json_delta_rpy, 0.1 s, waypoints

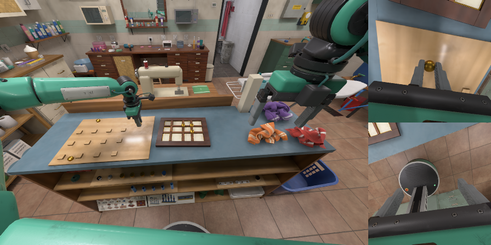R 385 -218 315, 0 0 -100, 0 -100 0, 110. L 595 274 79, 0 0 -100, -99 -14 0, 21. Base. Camera 137 5 531, 72 5 -69, 6 -100 0

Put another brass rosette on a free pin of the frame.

{"right": {"position": {"x": 0.0, "y": -0.3, "z": 0.0}, "rotation": {"roll": 0.0, "pitch": -0.1, "yaw": 0.0}}, "left": {"position": {"x": 1.1, "y": -54.2, "z": 4.5}, "rotation": {"roll": -0.4, "pitch": -0.1, "yaw": -0.4}, "grip": 0.00}, "base": {"forward": -0.2, "left": 0.5, "turn_left": 0.0}}
